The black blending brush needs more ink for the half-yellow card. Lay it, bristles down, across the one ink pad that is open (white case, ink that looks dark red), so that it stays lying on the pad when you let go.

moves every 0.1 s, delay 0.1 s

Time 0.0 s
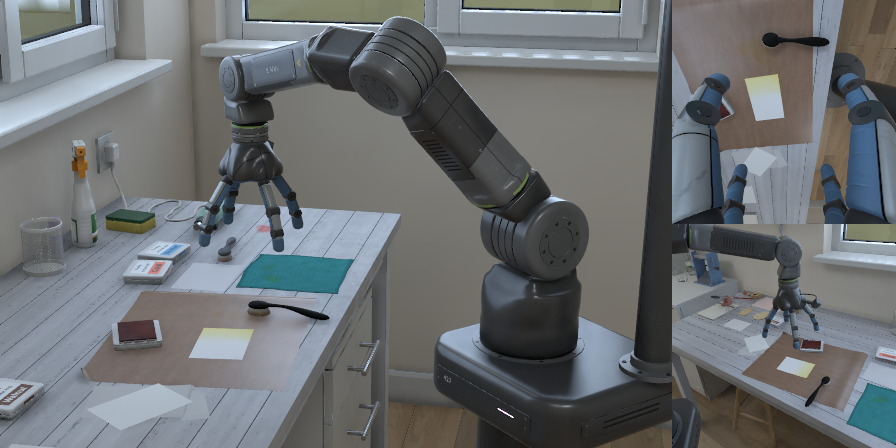C518 R465647685500600500554500416150t500414647i586500647m500586647r414500647e520569613

hold
R501501501500501500500t500506500i494500500m500494500r506500500
R502502503500503500500t500512500i489500500m500489500r511500500
R504504506500508501500i489500500m500489500r511500500
R507507510499513501500t500509499i490500499m500490499r510500499
R510510514499518502500t500506500i489500500m500489500r511500500
R513513518498522502500t500506500i489500500m500489500r511500500
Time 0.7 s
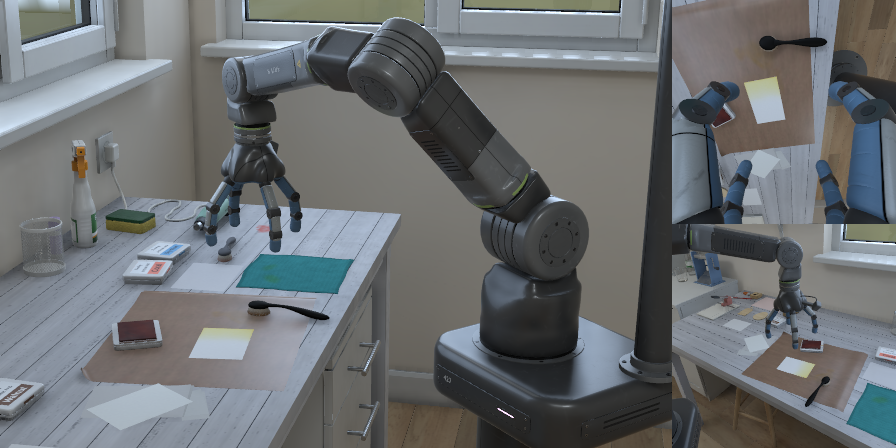C518 R466649687499600500546500411128t500428647i572500647m500572647r428500647e519570614

R514514519498524503500t500505500i488500500m500488500r512500500
R515515520498525503500t500506500i489500500m500489500r511500500
R515516520499526503500t500507500i489500500m500489500r511500500
R515516520499526502500t500508500i488500500m500488500r512500500
R514517519498526502500t500509500i488500500m500488500r512500500
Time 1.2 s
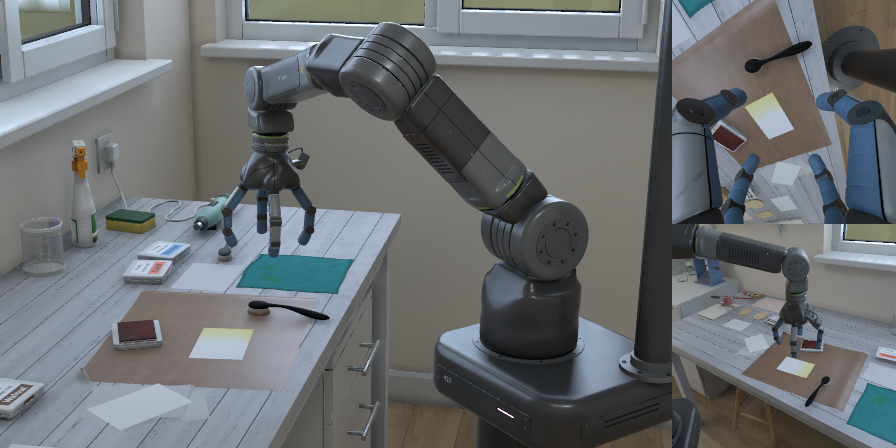C518 R472655694495600498514499401103t500437647i556500647m500556647r444500647e515572616

R514517519498526503500t500509500i488500500m500488500r512500500
R514518518498525503500t500509500i488500500m500488500r512500500
R513518518499525503500t500509500i488500500m500488500r512500500
R513519518499525502500t500512500i487500500m500487500r513500500
R512520517499526502500t500512500i487500500m500487500r513500500
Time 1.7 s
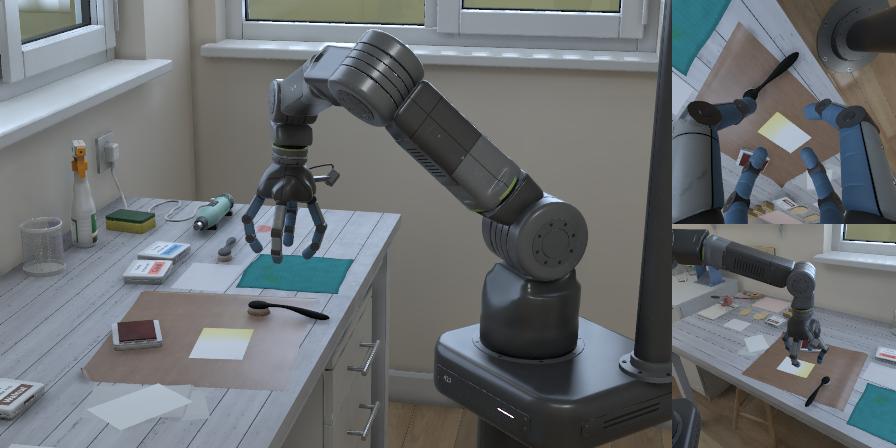C518 R478662703490600499476496403068t500452647i537500647m500537647r463500647e511575620

R512521516498526503500t500512500i494500500m500494500r506500500
R512522515498526503500t500512500i495500500m500495500r505500500
R511523514498526503500t500512500
R510524513498526502500t500506498i487500496m500487496r513500496
R508524510499526502500t500502500i499500500m500499500r501500500
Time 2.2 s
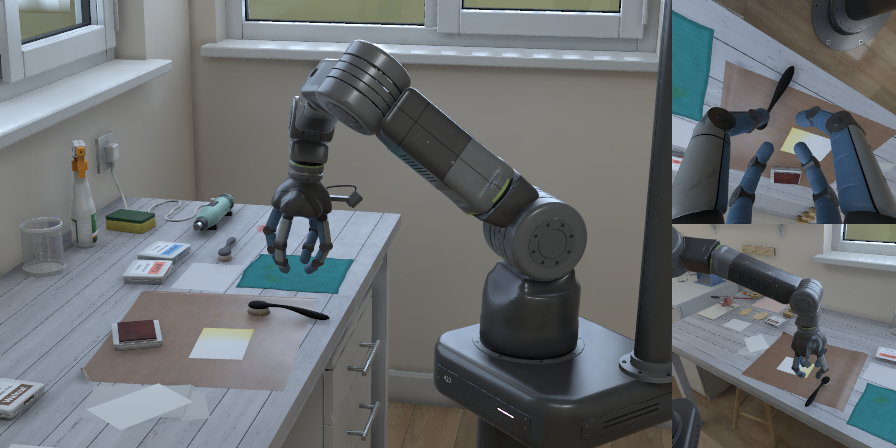C518 R482670708487599500446493416043t500469647i528500647m500528647r472500647e507579624

R506522508499526503500t500503499i496500499m500496499r504500499
R504520505499524503500t500502501i505500501m500505501r495500501
R502516504499522503500
R501513502499518502500
R501509501499514501500
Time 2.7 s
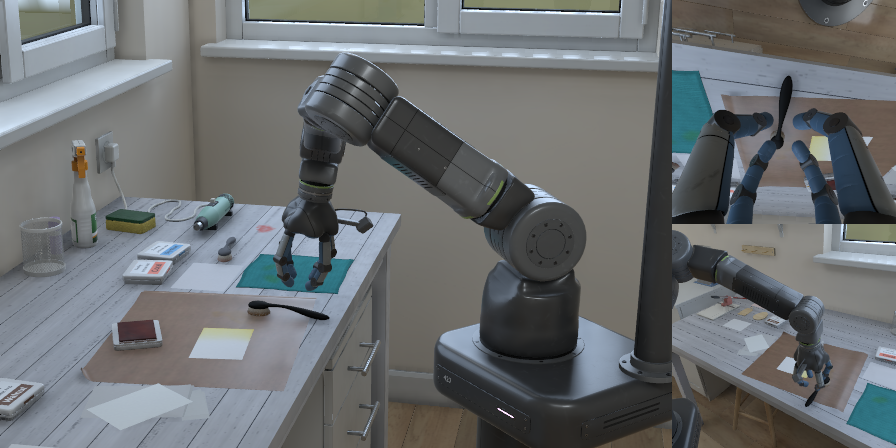C518 R484678711484599503422489439038t500472647i527500646m500527646r473500646e504583624

R501505500499509501500
hold
R500501500
hold
hold
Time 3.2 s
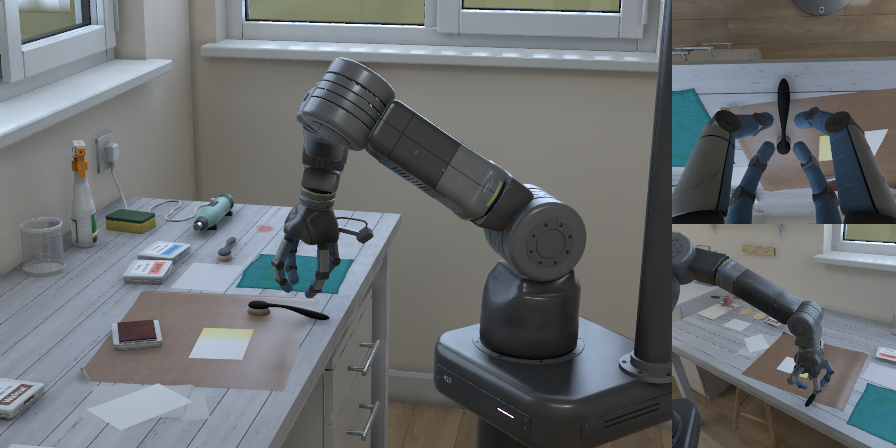C518 R484680711483598504416487448039t500472647i528500646m500528646r472500646e504583624

R500510500
R500521500500500499500
R500528501
R500529500
R500523501
R501516500
